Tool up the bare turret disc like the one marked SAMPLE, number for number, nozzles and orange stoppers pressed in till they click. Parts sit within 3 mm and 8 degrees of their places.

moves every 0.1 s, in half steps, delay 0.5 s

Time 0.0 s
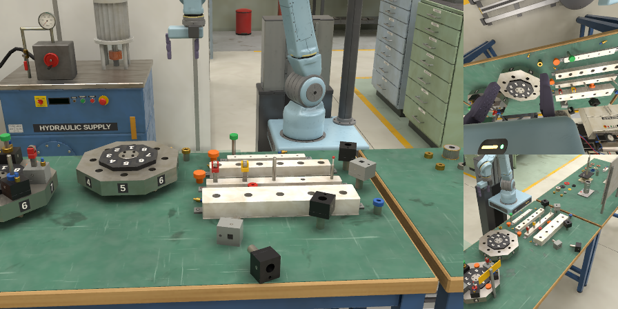C523 R472588647500600500600500505072e546525681

hold
B500497500
B500490500
B500479500
B500468500
B500459500
B500452500
B500446500
B500440500
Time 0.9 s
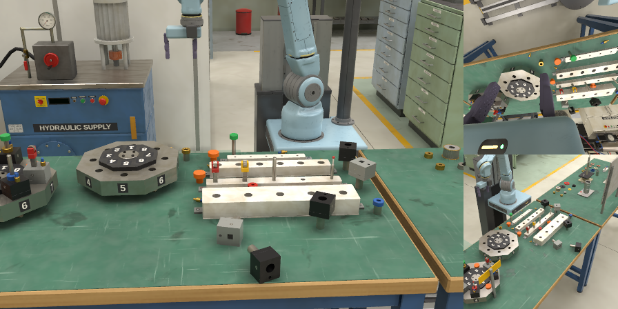C523 R469588647500600500600500505072e544525681

B500438499
B500435499
B500436500
B500439500
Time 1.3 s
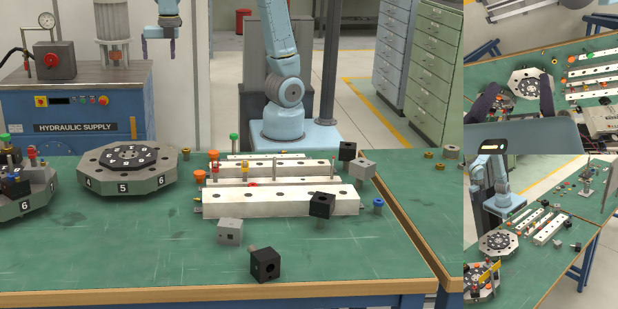C523 R447588646500600500600500505072e521525680

B500442500
B500447500
B500454500
B500463500
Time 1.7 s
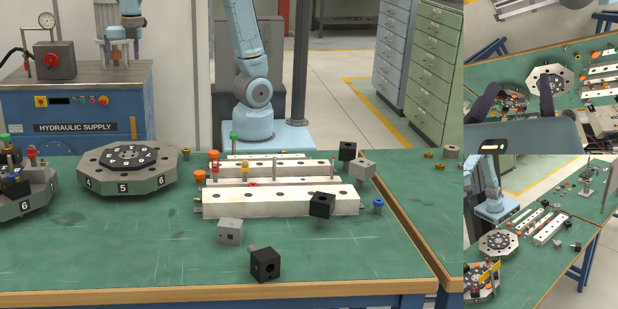C523 R418589645500600500600500504072e493525679

B500472500
B500481500
B500491500
hold
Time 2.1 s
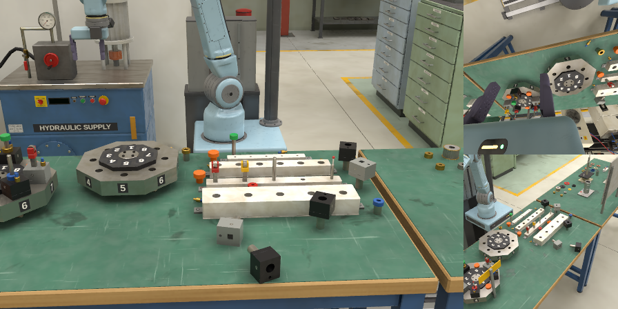C523 R397589644500600500600500504072e474525678

hold
hold
hold
hold
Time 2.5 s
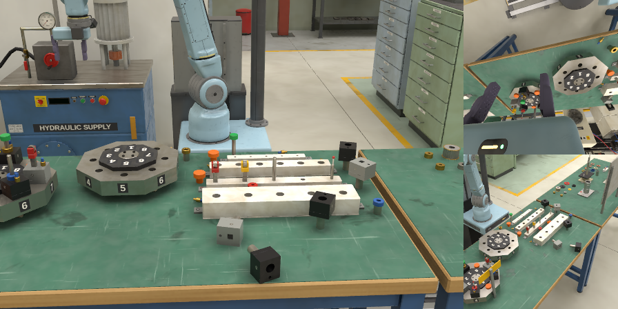C523 R385589644500600500600500504072e460525677

hold
R496500498502498500500
R489502493502496500500
R483504486504494500500
R480504482506492501500
R474504475508488501500e475510471
R471506471510486501500e472512463
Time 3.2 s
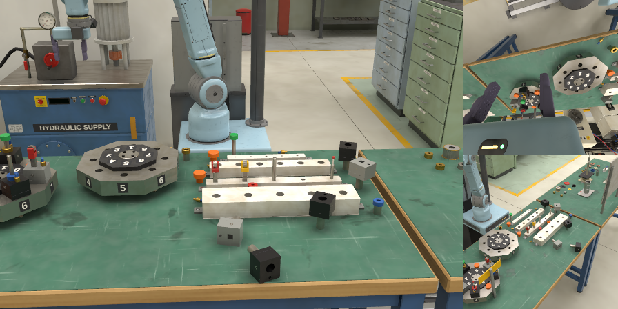C523 R386588644500600500600500505072e460525677

R469508465512484503500e468516458
R466508460514484503500e467520454
R467508452518482504500e467524446
R467510446519480506500e470526439
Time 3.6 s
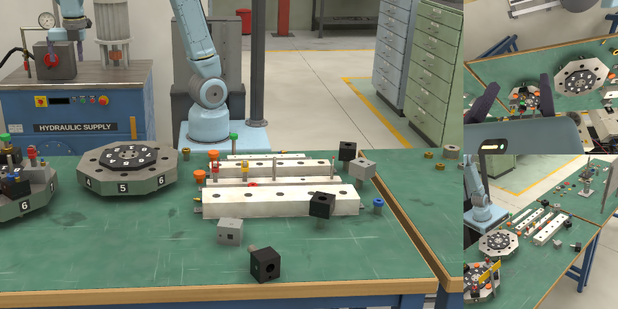C523 R383589641500600503600500509072e456526675

R470510439519480506500e475530431
R473510431521478508500e480532425
R478508425523478510500e488536424
R484506422523476510500e494540421
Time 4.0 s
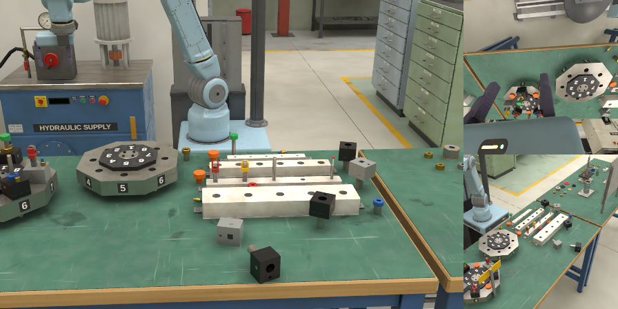C523 R376590634497599512598500521072e449530666

R492506419523476510500e502542422
R501504414523476512500e510542421
R507502412523478514500e518544425
R515498415522478516500e524544428
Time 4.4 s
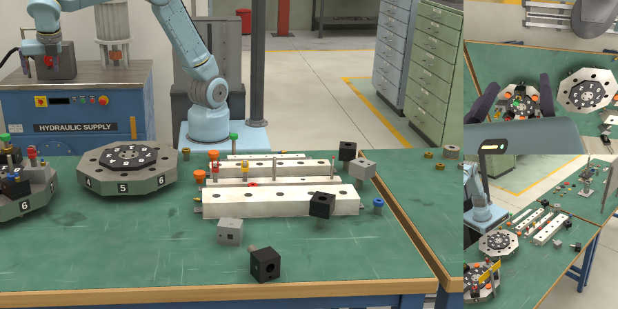C523 R368593618488595528593501538072e443538647

R521498418520478516500e529542435
R526496420518480516500e530540439
R528496424519482514500e530540445
R531496433517484514500e529534453
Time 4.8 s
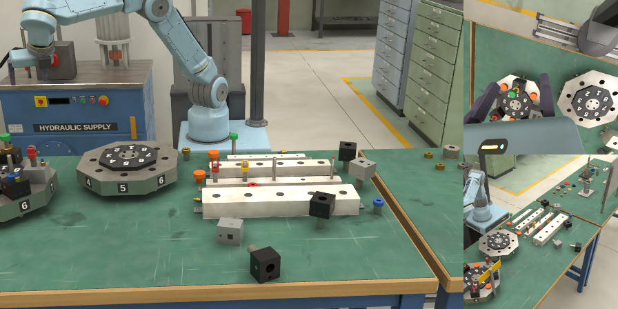C523 R367594600474587541584500554072e444548630

R530496441513486511500e528530463
R527496451511488511500e525526470
R522498462507490509500e520520478
R517498474506492505500
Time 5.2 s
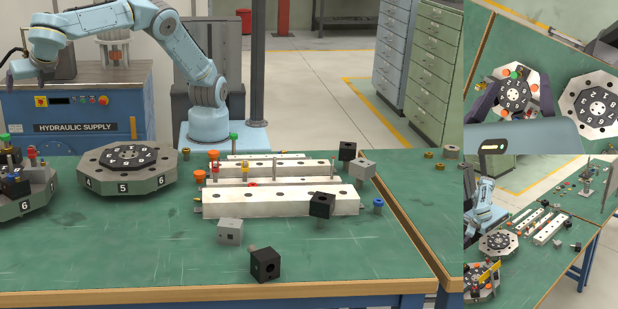C523 R372593582457577548575501566072e451557616

R509500487504496502500
R503500494
hold
hold
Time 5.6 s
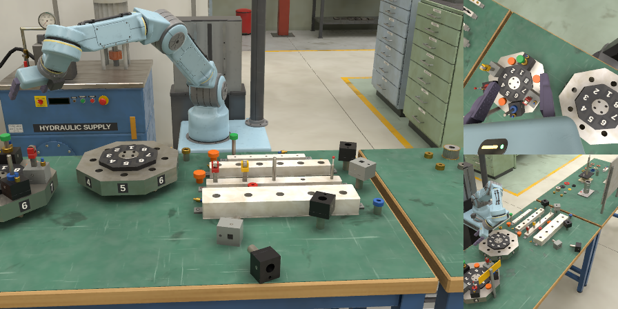C523 R378592570446568550568500573072e455562610

hold
hold
hold
hold
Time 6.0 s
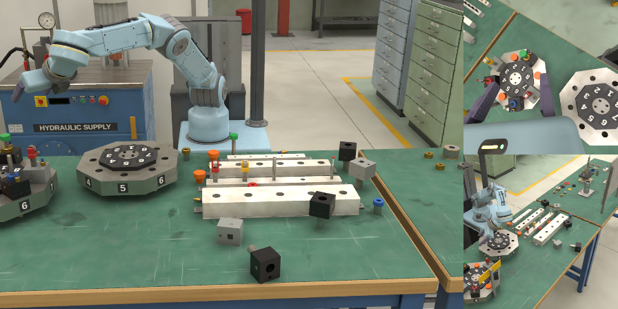C523 R380592567443565550565500576072e457564608

R520498504499492494500
R544496507497482486500
R571492509497470476500
R588494509497462470500
R605490511495454467500
R615488512493448467500
R619488512493444469500
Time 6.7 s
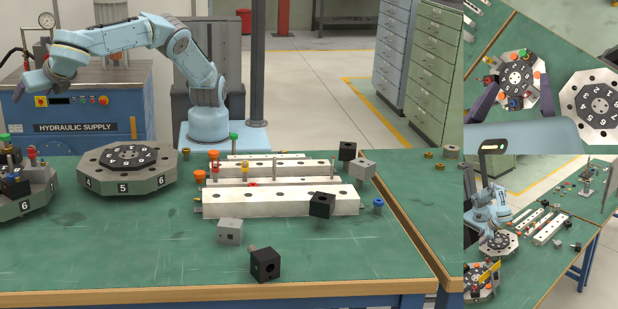C523 R382592567443567548564499577072e458562609

R617488512491442471500
R617488512491442475500
R617486512488442479500
R620486510486440480500
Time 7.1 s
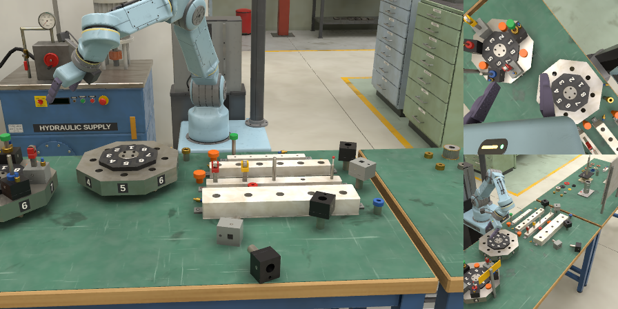C523 R401590569447579531538490592072e469545624

R619484512486438484500
R621484513483438488500
R620486510481440492500
R618484510478440496500
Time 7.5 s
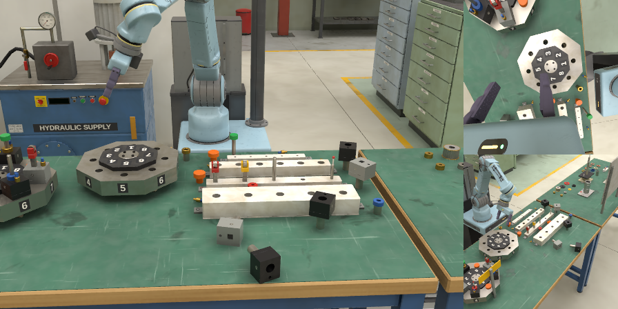C523 R430587572459591501487493599072e477529652

R620484510476440498500
R619482512474442501500
R620482510471442505500
R620480510469442507500
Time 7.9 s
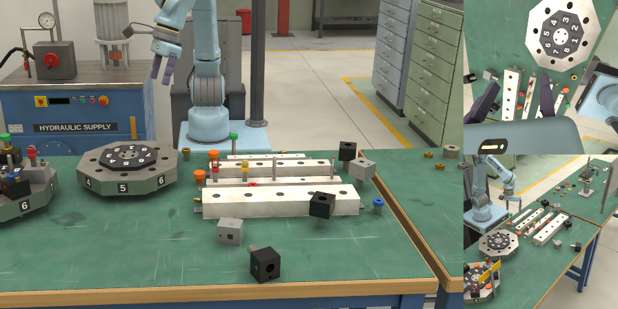C523 R457584575475593474443508582072e479524671

R618480510469446509500
R619480512467448513500
R617480512464450514500
R611482512464456516500
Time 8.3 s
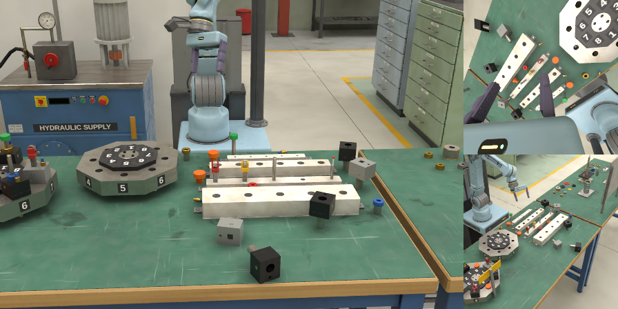C523 R484580577492586449413519546072e480523686

R595484510466464515500
R574486508473472511500
R552490505481480508500
R534494504487488505500
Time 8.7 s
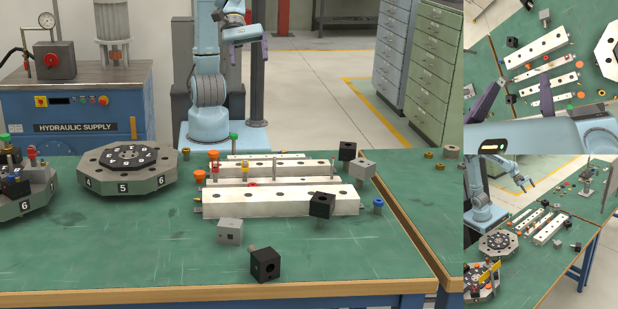C523 R507576580508573432402518508072e479523692

R522498502492492503500
R510498501
hold
hold
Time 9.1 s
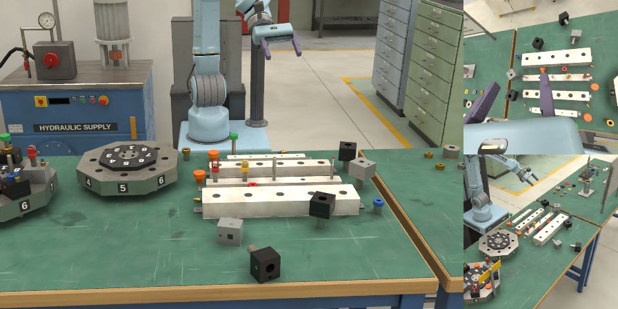C523 R528573583522557421403505477072e481523694

hold
hold
R496512504509506493470
R487526507520516486500
